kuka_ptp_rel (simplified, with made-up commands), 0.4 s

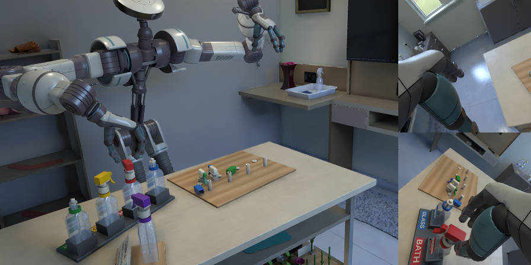R joints 113 80 -97 92 125 -71 -72, 621 -499 233, 3 0 -100, 24 97 1, 40, tips 21 28 153, 34 88 155, 9 88 155. L joints 78 71 -21 128 77 -103 43, 545 365 468, 0 0 -100, -100 0 0, 119, tips 21 14 152, 30 -130 154, 6 -130 154. Torso joints 507. Base. Camera 1637 -1059 656, -72 63 -31, 68 73 -9

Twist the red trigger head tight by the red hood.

R: PTP_REL {A1 -0.62, A2 -0.03, A3 -0.14, A4 0.02, A5 -0.06, A6 0.37, A7 0.33}
R: GRIP(34.3)
R: SET_thumb({thumb_x -0.2, thumb_y 4.4, thumb_z 0.1})
R: SET_index({index_x 0.0, index_y -3.9, index_z 0.0})
R: SET_middle({middle_x 1.0, middle_y -3.9, middle_z 0.0})
L: PTP_REL {A1 0.05, A2 -0.12, A3 -0.10, A4 -0.10, A5 -0.10, A6 -0.04, A7 -0.04}
